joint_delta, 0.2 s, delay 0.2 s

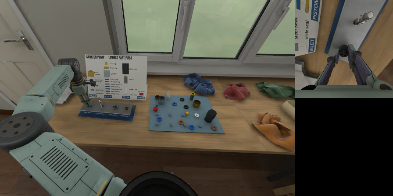R joints -82 97 93 64 83 90 79, 647 490 806, 0 0 -100, -88 -47 0, 24. Torso joints 587. Base. Camera 236 18 1321, 70 16 -69, 22 -98 0

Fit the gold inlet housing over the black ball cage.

R500500500500500500500510
